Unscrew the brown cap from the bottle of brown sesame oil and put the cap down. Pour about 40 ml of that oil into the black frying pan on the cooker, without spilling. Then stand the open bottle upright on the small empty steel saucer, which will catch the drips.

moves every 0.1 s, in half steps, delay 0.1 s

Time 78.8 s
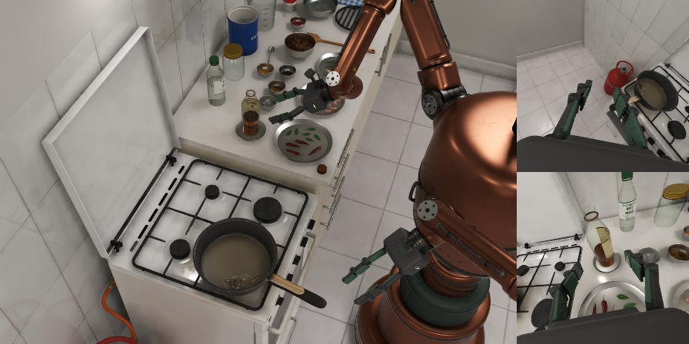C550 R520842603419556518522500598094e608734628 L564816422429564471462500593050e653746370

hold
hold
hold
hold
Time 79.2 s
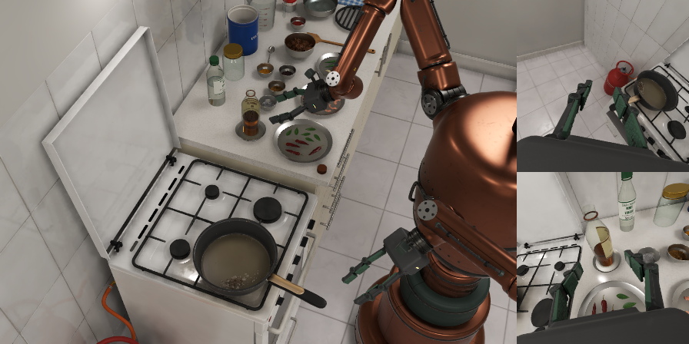C550 R520842603419556518522500598094e608733628 L564816422429564471462500593050e653746370

hold
hold
hold
hold
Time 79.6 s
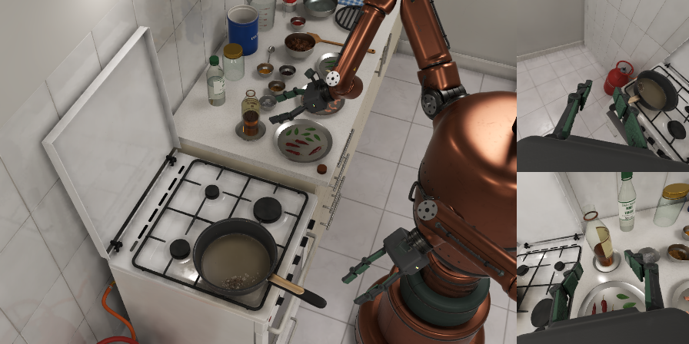C550 R520842603419556518522500598094e608733628 L564816422429564471462500593050e653746370

hold
hold
hold
hold
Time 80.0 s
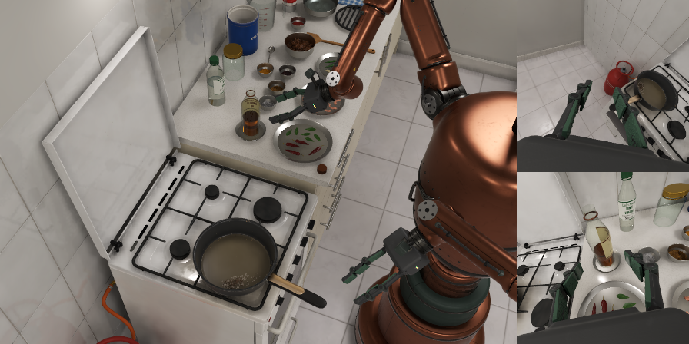C550 R520842603419556518522500598094e608733628 L564816422429564471462500593050e653746370

hold
hold
hold
hold
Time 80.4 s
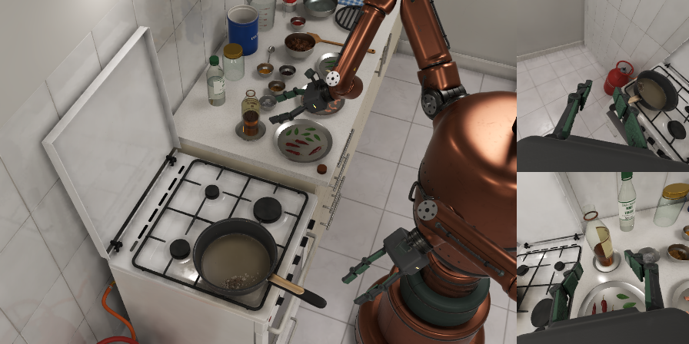C550 R520842603419556518522500598094e608733628 L564816422429564471462500593050e653746370

done
